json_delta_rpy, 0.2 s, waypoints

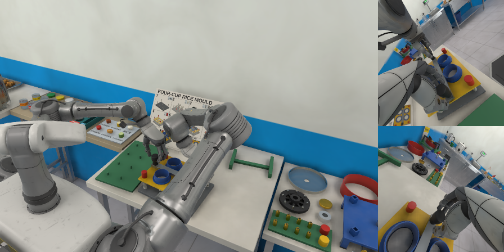R 601 -110 138, 0 0 -100, -1 -100 0, 43, tips 14 21 134, 26 79 136, 6 80 135, -11 43 67. L 604 116 137, 0 2 -100, 1 100 2, 42, tips 14 -22 134, 25 -80 135, 7 -80 136, -11 -46 66. Base. Camera -171 -496 893, 74 42 -52, 51 -86 3

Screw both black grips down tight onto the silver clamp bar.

{"right": {"position": {"x": 0.6, "y": -0.4, "z": -0.1}, "rotation": {"roll": -0.3, "pitch": 0.1, "yaw": 49.3}, "thumb": {"thumb_x": 0.4, "thumb_y": 0.5, "thumb_z": 0.1}, "index": {"index_x": 0.0, "index_y": 0.2, "index_z": 0.0}, "middle": {"middle_x": 0.0, "middle_y": 0.5, "middle_z": 0.0}, "ring": {"ring_x": 0.0, "ring_y": 0.2, "ring_z": 3.4}}, "left": {"position": {"x": -0.4, "y": -1.7, "z": 0.4}, "rotation": {"roll": -0.9, "pitch": -0.1, "yaw": 49.4}, "grip": 0.41, "thumb": {"thumb_x": -0.2, "thumb_y": -0.1, "thumb_z": -0.1}, "index": {"index_x": 0.0, "index_y": -0.1, "index_z": 0.0}, "middle": {"middle_x": 0.0, "middle_y": -0.2, "middle_z": 0.0}, "ring": {"ring_x": 0.0, "ring_y": 2.3, "ring_z": 5.0}}, "base": {"forward": 0.0, "left": 0.1, "turn_left": 0.1}}
